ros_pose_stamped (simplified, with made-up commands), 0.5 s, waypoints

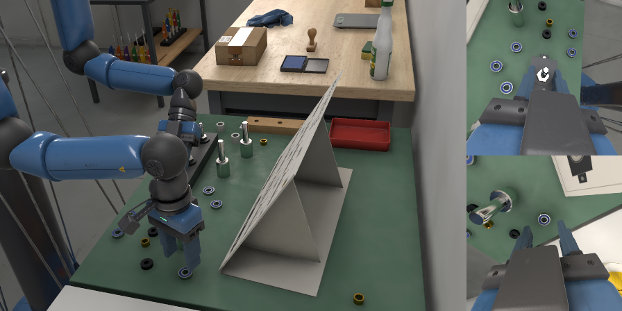R 462 -239 55, 0 0 -100, 91 -42 -1, 50. L 355 3 66, -2 -73 -68, -100 3 0, 35. Base. Camera 744 -810 669, -23 81 -54, 97 24 -7
right_pose: {position: {x: 0.4617, y: -0.2386, z: 0.0554}, orientation: {x: -0.842, y: -0.539, z: 0.001, w: 0.003}}
right_gripper: {position: 0.0496}
left_pose: {position: {x: 0.3552, y: 0.0026, z: 0.0665}, orientation: {x: 0.638, y: -0.658, z: 0.279, w: 0.286}}
left_gripper: {position: 0.0347}
base: {forward: 0.0000, left: 0.0000, turn_left: 0.000}

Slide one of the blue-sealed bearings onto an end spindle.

right_pose: {position: {x: 0.4619, y: -0.2376, z: 0.0320}, orientation: {x: -0.842, y: -0.539, z: 0.001, w: 0.003}}
left_pose: {position: {x: 0.3590, y: 0.0162, z: 0.1197}, orientation: {x: 0.673, y: -0.637, z: 0.272, w: 0.259}}
left_gripper: {position: 0.0498}
base: {forward: -0.0001, left: 0.0000, turn_left: 0.000}
